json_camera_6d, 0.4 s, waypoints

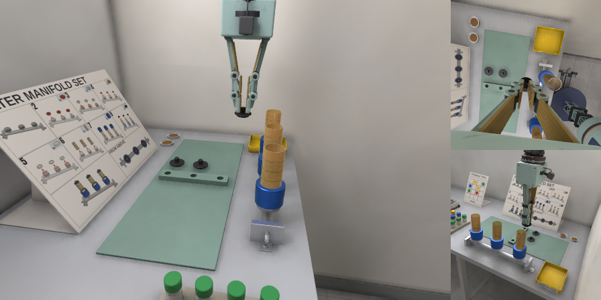R 49 -125 694, -2 90 44, 99 8 -11, 13. Camera 389, 2 -90 -43
{"arm": {"position": [0.049, -0.125, 0.694], "rotation": [0.138, -0.429, 0.893, 0.990, 0.082, -0.114], "gripper": 0.013}}

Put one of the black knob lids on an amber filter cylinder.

{"arm": {"position": [0.122, -0.152, 0.683], "rotation": [0.140, -0.424, 0.895, 0.990, 0.071, -0.121], "gripper": 0.009}}
